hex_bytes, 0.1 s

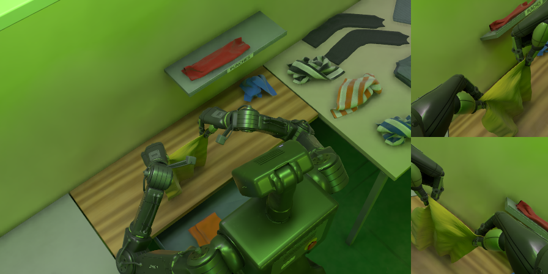R -72 1386 935, -28 96 5, -73 -25 63, 0, tips 16 39 126, 25 50 126, 9 52 128, -10 43 56, -22 42 51. L -207 1390 834, 5 96 27, 36 24 -90, 0, tips 15 -40 126, 24 -49 125, 7 -52 127, -10 -43 56, -22 -42 51. Base. Camera 2433, -4 83 55, 100 5 0

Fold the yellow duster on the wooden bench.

8AE7E87E4854813804FFF80080080080080080080080080080080080080080080077E86F79E7AC8017C9FFF800800800800800800800800800800800800800800800800800800
